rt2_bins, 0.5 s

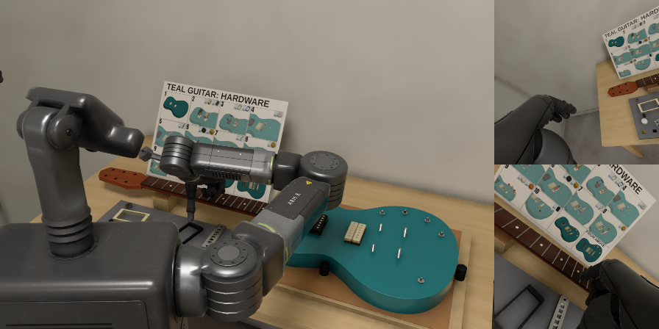R 484 -133 107, 0 0 -100, 90 -43 0, 71, tips 15 -12 123, 16 105 124, 7 44 74, -10 40 66, -22 39 59. L 390 270 459, 1 -1 -100, -100 0 -1, 96, tips 15 12 123, 21 -106 124, 4 -106 125, -13 -107 122, -28 -104 102. Base. Camera -529 -264 817, 86 2 -51, 1 -100 -2

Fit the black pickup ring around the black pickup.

0 134 166 90 129 128 93 65 128 128 128 128 128 128 128 128 128 128 128 128 128 128 128 128 129 128 128 128 128 0 128 128 128 128 128 128 128 128 128 128 128 128 128 128 128 128 128 128
